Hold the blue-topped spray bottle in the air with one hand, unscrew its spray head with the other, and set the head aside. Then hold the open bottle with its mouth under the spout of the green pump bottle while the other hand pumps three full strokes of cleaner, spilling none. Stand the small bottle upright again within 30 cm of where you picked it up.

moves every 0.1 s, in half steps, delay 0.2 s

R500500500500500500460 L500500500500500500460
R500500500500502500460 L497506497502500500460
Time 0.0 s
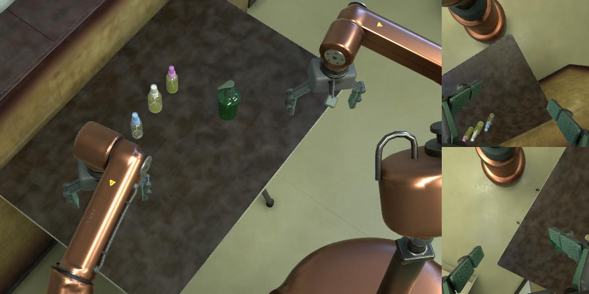C563 R576881471500600500401500486138e657830443 L454877408500600500401500486138e441842325

R498500500500506500460 L493516494504500501460
R496500499500514500460 L482538488510502500460
R494500501502524502460 L471562481516502500460e494544435
R489502502502534502460 L460590479524502501460e493572412
R487502501503544503460 L452614479533504501462e497594395
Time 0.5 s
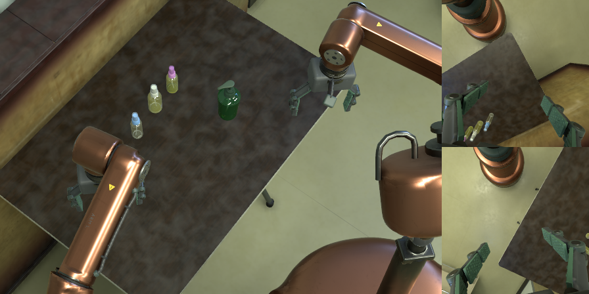C563 R575882471500600500400500492108e656829443 L452882407500600504401500486110e441844320

R485504501502548502460 L451630489539504501500e503614386
R485504501503552505460 L453638500543506501500e513618390
R485504503501552504460 L462638516547506502500
R485504503501552504468 L472636535549506503500
R485504503501552504500 L483626558551506503500
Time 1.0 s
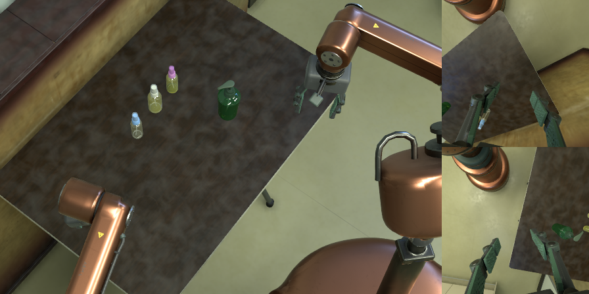C563 R572882471498600502403497523063e655829442 L442906405500596527401503489072e441864300

R485502503501552504500 L495616577551504503500
R485504503501552504500 L505600595550504505500
R487504503501552504500 L518586609548504505500
R485504503501552504500 L527570615546504504500
R485504503501552506500e495488495 L535554619542504503500
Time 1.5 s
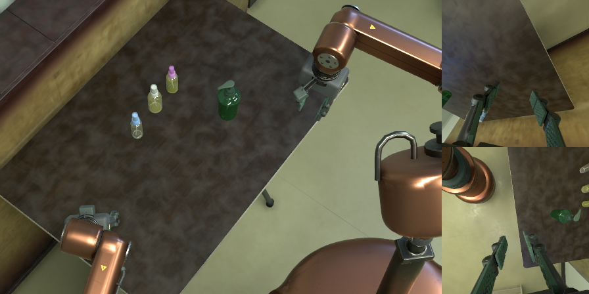C563 R569883472496600503417495555040e654828442 L441929420499583556400503493072e444877293

R485504503501552506500 L537542617538504505500
R485504503501552506500 L539532616534502504500
R485504503501552506500 L541524616530502503500
R485504503499552506500 L543518616530502503500
R485504503499552506500 L546512621528502502500
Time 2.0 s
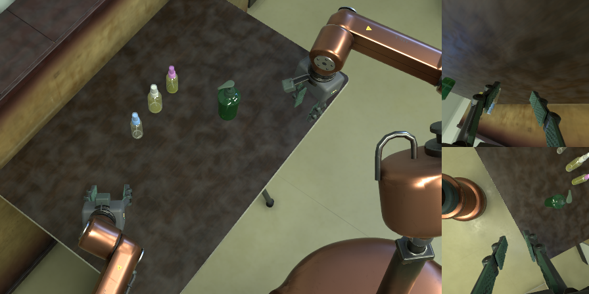C563 R566884473494600505441492581040e652826441 L448938442498567574400502496072e441889304

R485504503499552506500 L549508626528502504500
R485504503501550506500 L550504624526502504500
R485504503500550508500 L546502613524500503500
R485504503498552508500 L537500588518500502500
R485504501498552508500 L525500561512500501500
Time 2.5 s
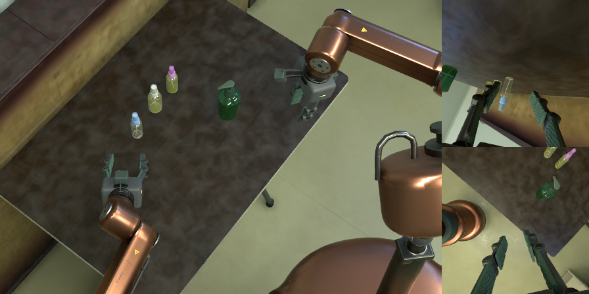C563 R563885473492599507472491596040e651825441 L457940466499553585400500498072e443912322

R485502501498550508500 L512498536
R485502501499544506500 L505500515504500501500
R490502500499536506500
R494502501499526504500
R496500501499516504500
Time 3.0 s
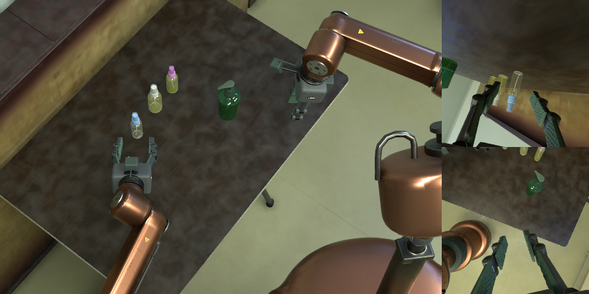C563 R560886474490599509505492600040e649824441 L461940474498549587400500498072e446920329

R498498500500508502500
L500498500
hold
hold
hold
R500500500500502500500 L500500500
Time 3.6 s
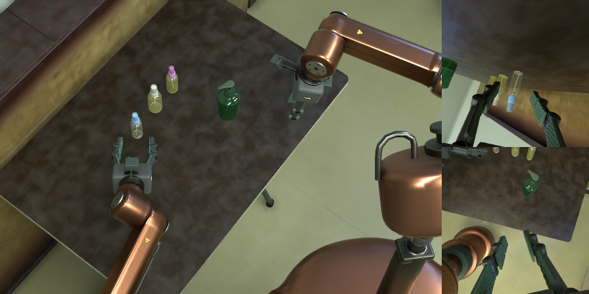C563 R560886474490599509512492599040e649824440 L461940474498548587400500498072e446920329

R500500500500510500500 L499502506
R500500500498522502500 L498508516
R502500500495542503500e499488494 L499516533
R502500500492564506500 L499526549500500500478
R502500500492590508500 L498534563
R502500498490606510500 L499538569
R500498498490608510500 L498534565
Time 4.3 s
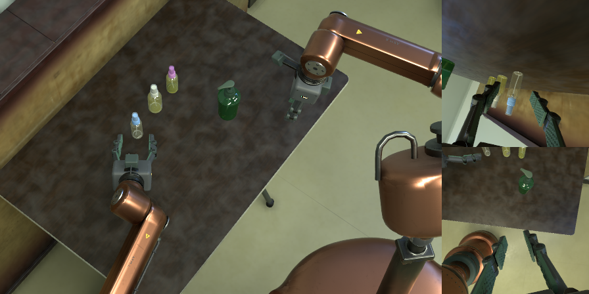C563 R560886474490599509535495594040e649822440 L460943479498548588400500498067e448923335

R500498500490598510500 L500528553
R500498498492576506500 L500518537
R500500498495554505500e498486491 L501512523
R500500500497532503500
hold
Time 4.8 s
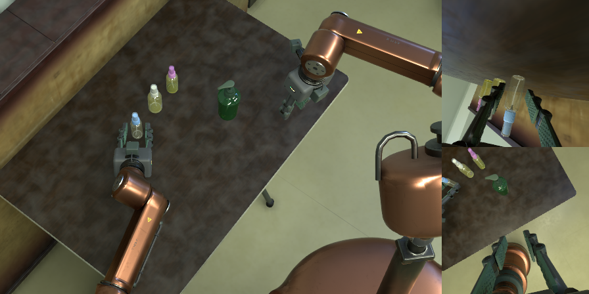C563 R560886474490599509582503557040e648820438 L460949490498548588400500498050e450926344

hold
L500498500500500500460
L500498500500500500460
L500498500500500500460
L500500500500500500460
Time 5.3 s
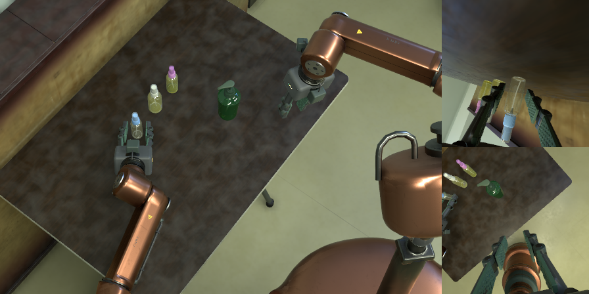C563 R560886474490599509589505545040e648819437 L460950491498548587400500498045e451927345

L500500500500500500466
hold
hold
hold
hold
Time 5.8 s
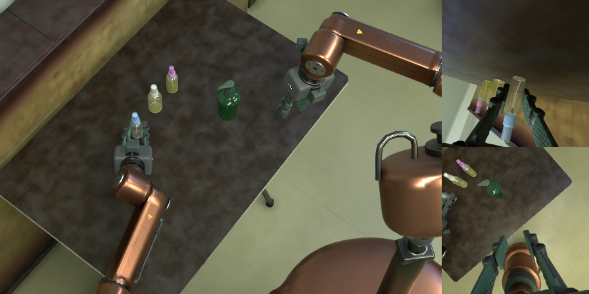C563 R560886474490599509589505545040e648819437 L460950491498548587400500498029e451927346

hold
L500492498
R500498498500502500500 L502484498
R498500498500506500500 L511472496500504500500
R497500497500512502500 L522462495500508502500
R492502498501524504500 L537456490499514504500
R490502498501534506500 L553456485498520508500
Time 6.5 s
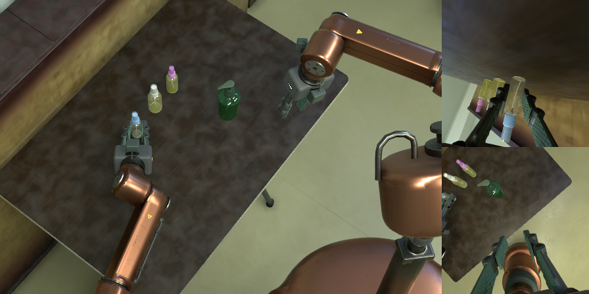C563 R559886474490599509590505544040e648819437 L461947491499548587400500499030e450925345

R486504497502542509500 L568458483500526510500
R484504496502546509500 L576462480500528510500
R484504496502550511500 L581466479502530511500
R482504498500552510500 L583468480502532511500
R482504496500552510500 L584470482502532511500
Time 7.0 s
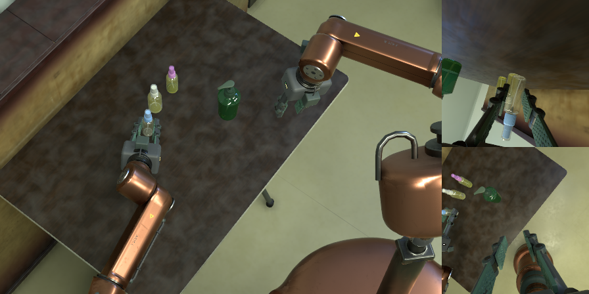C563 R557887473488599513597509521040e647817436 L472939488508549587401494513031e445917345

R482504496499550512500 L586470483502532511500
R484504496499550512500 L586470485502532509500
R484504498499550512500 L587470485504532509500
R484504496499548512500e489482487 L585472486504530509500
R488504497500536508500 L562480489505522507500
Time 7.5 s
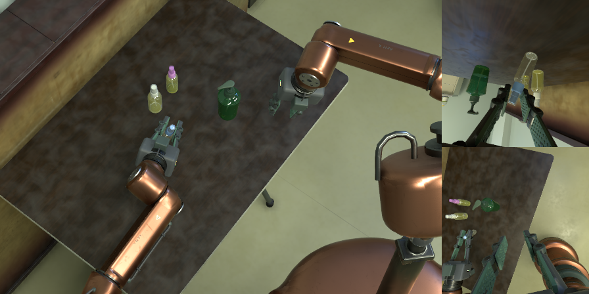C563 R554888473486598517598516487040e645815435 L488934485523549584406487533020e441909346

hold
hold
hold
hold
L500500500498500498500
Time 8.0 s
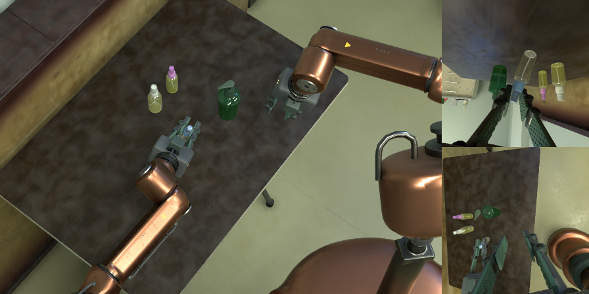C563 R552888473485597520593520469040e644813433 L497931483531548582411483543019e440906348

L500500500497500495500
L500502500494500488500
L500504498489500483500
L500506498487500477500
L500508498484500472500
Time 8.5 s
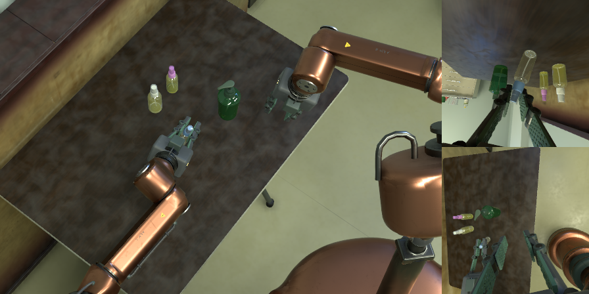C563 R552888473485597519593520469040e644813433 L497931484533548581411488543019e440904348

L502508498484500472500
L502508498485500474500
L502508498488500479500
L500510498493500486500
L500508500
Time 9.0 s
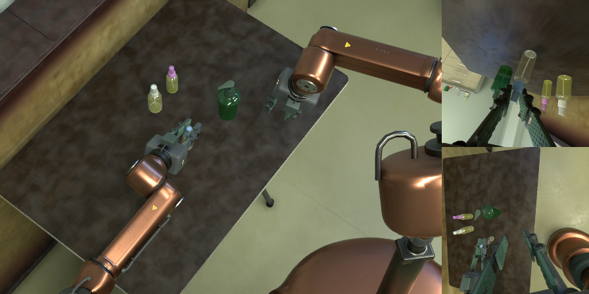C563 R552888473485597519593520469040e644813433 L497933483542550576410508543019e438899349

L500506500
hold
L502500500500500500532
hold
hold
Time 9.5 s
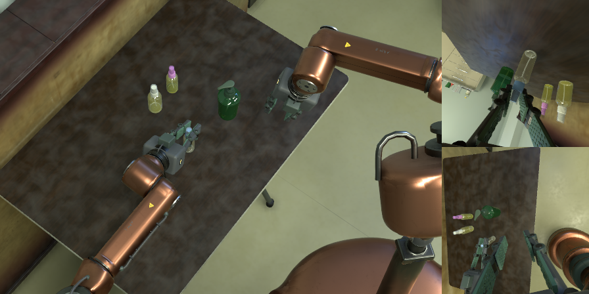C563 R552888473485597519593520469040e644813433 L497934483543549575411512543019e438898349

hold
hold
hold
hold
hold
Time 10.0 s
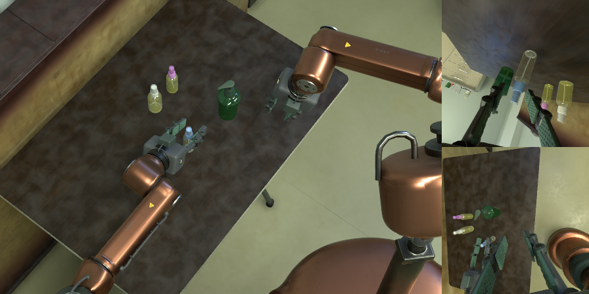C563 R552888473485597519593520469040e644813433 L497934483543549575411512543051e438898349

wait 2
L500506498
L499514496502502502500
L497528493503504507500
L495540493504506509500
L496554491506508512500
L496564491505508513500
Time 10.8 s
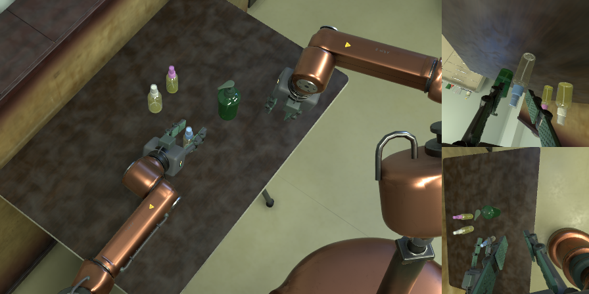C563 R552888473485597519593520469040e644813433 L497937483543550575411509545051e438899349

L496560491506508512500
L498550491506506510500
L497536493
L499522496
L498512498
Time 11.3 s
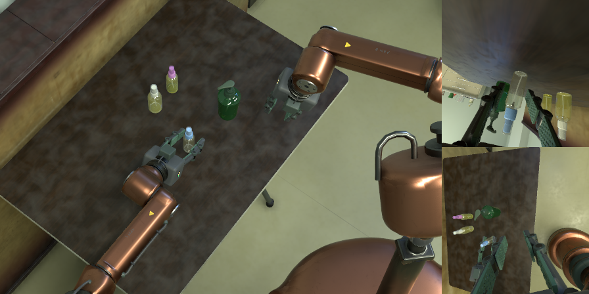C563 R552888473485597519593520469040e644813433 L496948481543550575413501549051e439903347

hold
hold
L500500498500500502460
L500500498500500502460
L500500498500502500460
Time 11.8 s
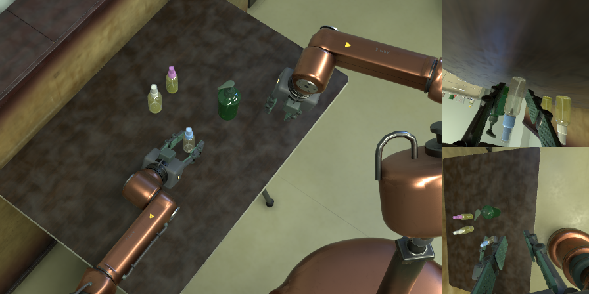C563 R552888473485597519593520469040e644813433 L496950481543550575413501549050e440904347

L502498500500500500460
L500498500500500500464
hold
hold
hold
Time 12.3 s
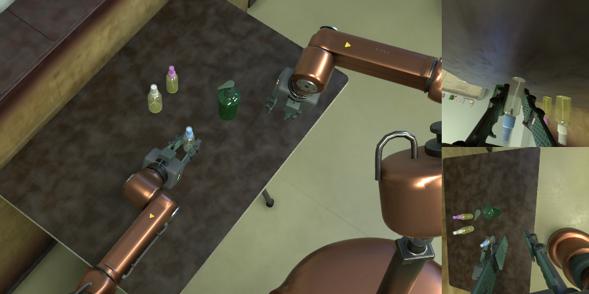C563 R552888473485597519593520469040e644813433 L496950481543550575413500550029e440904347

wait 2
L502494500
R500500500500502500500 L502486500
R498500502500506502500 L504474501
R493500503497510503500 L506466501502502502500
R487502505497518505500 L511462505503504505500
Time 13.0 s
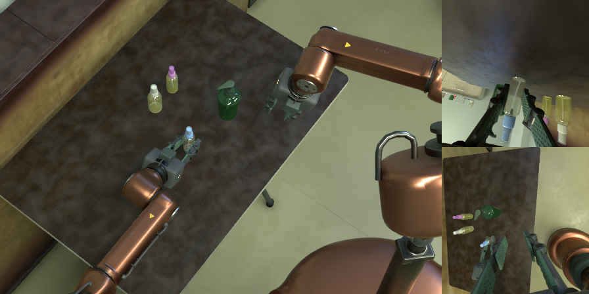C563 R552888473485597519593520468040e644813433 L496949481543550575413500550028e439903347

R480504506494526509500 L517460506505504507500
R473506508493536511500 L523462509504506509500
R469508511491542512500 L526464510506506510500
R467508511491544512500 L528468511506506512500
R467508511491546514500 L529472509506506512500
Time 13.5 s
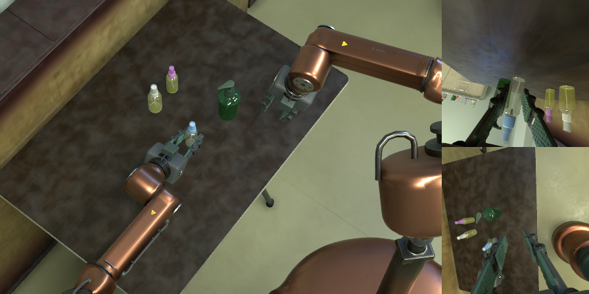C563 R549889474484597519586523454040e641814434 L499942482543550575414496552028e439901349

R466508513491546514500 L529472509506506512500
R467506511491546514500 L531472507506506512500
R464506512491546514500 L531472507506506510500
R464508512489546514500 L533472508506506510500
R464508512489546514500 L533472508506506510500
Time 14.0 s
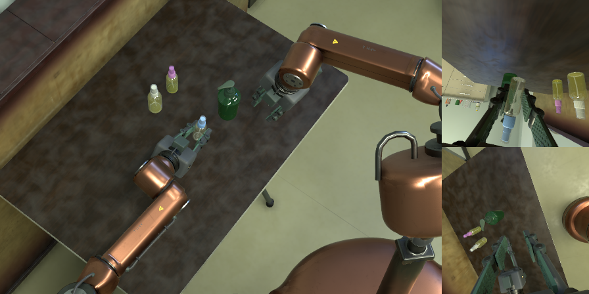C563 R542891476481597517565526429040e635815434 L504936484542551575417488555028e440902353

R466508513489546514500 L536472506506506512500
R467508511489544512500 L536472506506506512500
R467506511489544514500 L534472504506506512500
R467508511489544512500 L534472504506508512500
R466508513487544513500 L534472504506508512500
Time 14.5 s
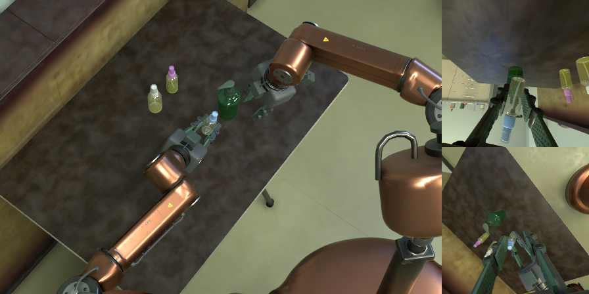C563 R535892479478596516538524411040e629818435 L511931485541551575421480557028e441903357

R471508512489542512500 L534474504504506509500
R473506510490536510500 L528478502504504509500
R480504508492528508500 L522484501503504507500
R485502503495518505500 L516488500
R491500502497510503500 L510494500502502502500
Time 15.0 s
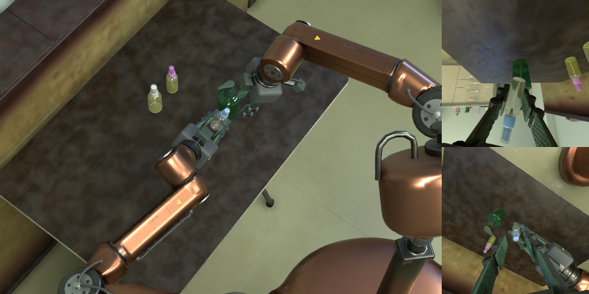C563 R529894481475596515510518402040e624821435 L517926486541551575425473560028e442903362

hold
R500498500
hold
hold
hold
hold
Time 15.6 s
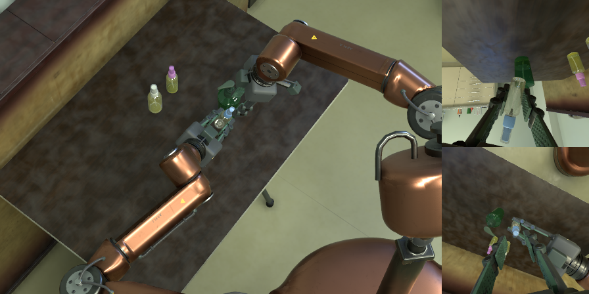C563 R527894482474595515504517401040e623821435 L519926486541551575426471560028e442903362

hold
R502498498
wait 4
R498506500
R496516501
R491534504
R486550507
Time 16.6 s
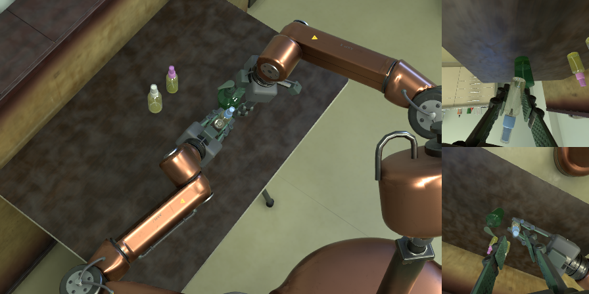C563 R527894481474595515504517401040e623821435 L519925486541551575426471560028e442903362

R482562508
R482568508
R484560509
R486550507
R491534504
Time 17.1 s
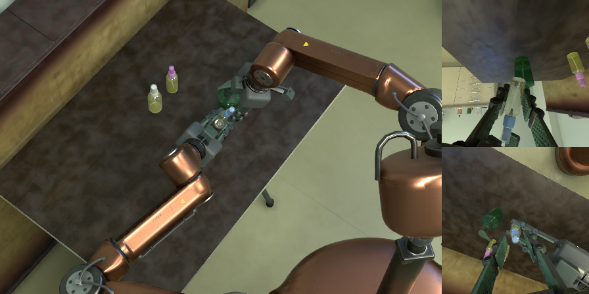C563 R524905483474596515504516401040e620826437 L518926486541552575426471560028e442903362

R494522501
hold
hold
hold
R502500500500500500460
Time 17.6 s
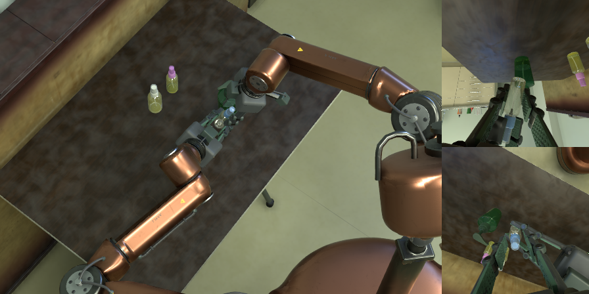C563 R523911484474595515504517401040e618831438 L519925486541551575426471560028e442903362

hold
hold
hold
hold
hold
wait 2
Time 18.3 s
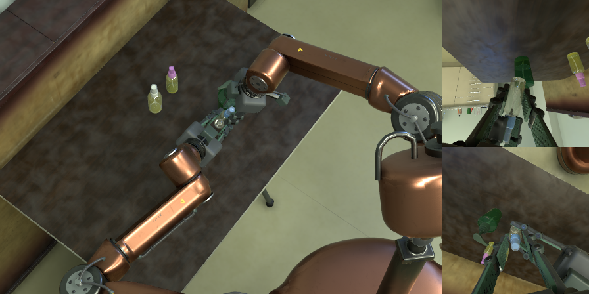C563 R523911484474595515504516401027e618831438 L518926486541552575426471560028e442903362

hold
hold
hold
hold
R500498498507478497500
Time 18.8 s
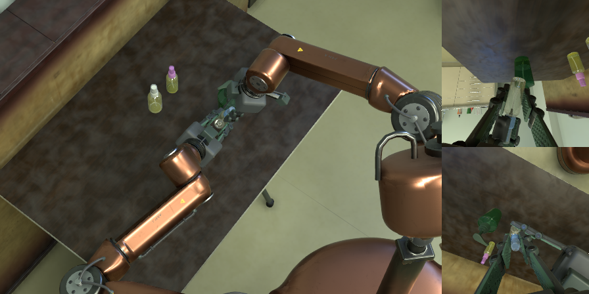C563 R523911484474595515504517401020e618831438 L518926486541552575426471560028e442903362

R500498498514452493500
R500498498523414487500
R500498498531388482500
R500498500535370479500e504516509
R500498500536362477500
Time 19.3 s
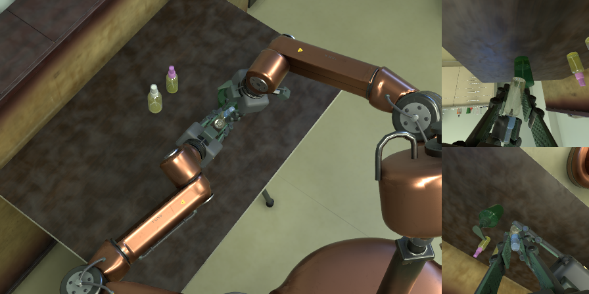C563 R523911484474595515538525411020e619832439 L518925486541551576425471560028e442903362

R500498500538360478500
R502498498538358478500
R502498498538360478500
R502498498538360478500
R502498498538360478500
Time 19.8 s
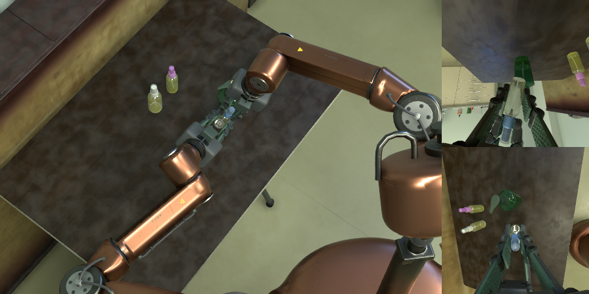C563 R523910484474595515595528485020e620836441 L519925486541551575426471560028e442903362

R502498498538358478500
R502498498538358478500
R502498500538358478500
R502498500538360478500
R502498500538360478500e505514505
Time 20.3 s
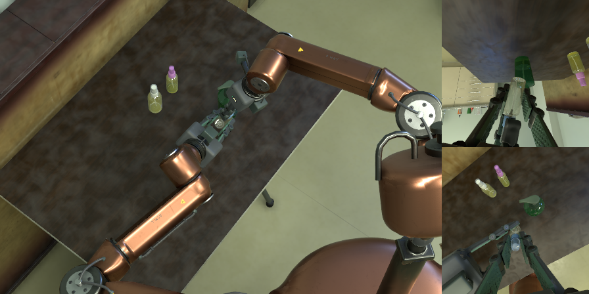C563 R523910484474595515568507573020e621840443 L519925486541551575426471560028e442903362

R502498500538360478500
R502498498538360478500
R502498498538358478500
R504498501538358478500
R504498501538358478500
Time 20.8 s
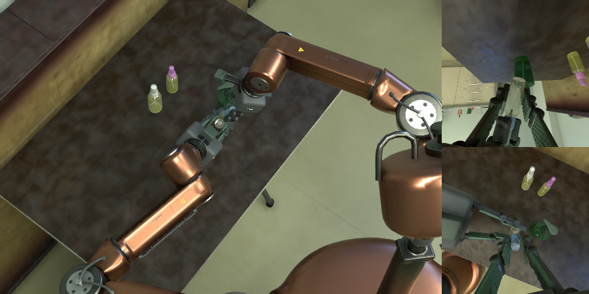C563 R523910484474595515480480596020e622843444 L519925486541552575426471560028e442903363

R504496501538360478500
R502498500538360478500e500506502
R502498500538360478500
R502498500538360478500
R502496500538362478500
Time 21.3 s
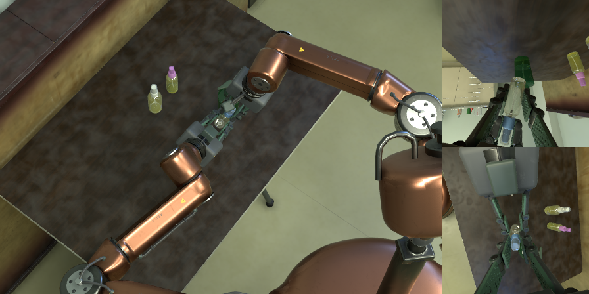C563 R523910484474595515410470532020e622845444 L519925486541552575426471560028e442903363

R502496500534376479500
R502496500528396484500
R502498500519430488500
R502498500512462494510
L500500498
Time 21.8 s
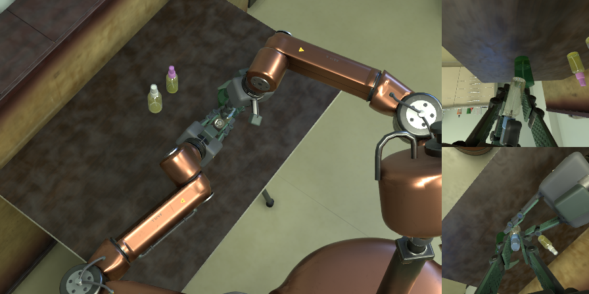C563 R523910484474596515413484453020e622847445 L519925486541552575426471560028e442903363

hold
hold
R500500498498504500500
R500500498493524505500
R500500498486550507500
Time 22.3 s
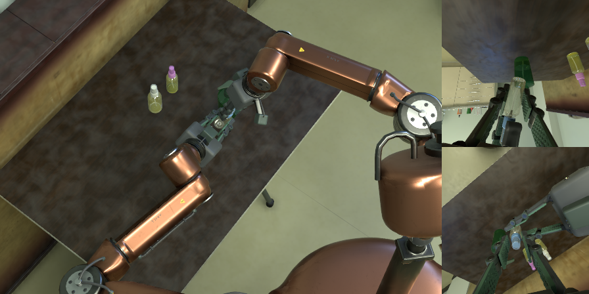C563 R523910484474595515416486447030e622847445 L518926486541552575426471560028e442903362

R500500498477586513500
R500498500469612518500
R500498500465632521500
R500498500462640522500e499482494
R502500498462642522500
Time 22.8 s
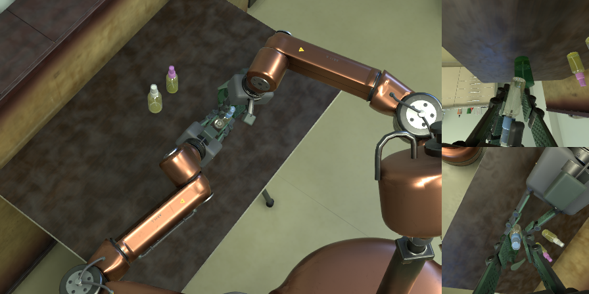C563 R523910484475596515403476491030e622846445 L518925486541552575426471560028e442903363

R500498498462644524500
R502500498462644522500
R500500500462644524500
R502500500462644522500
R500498500462644524500
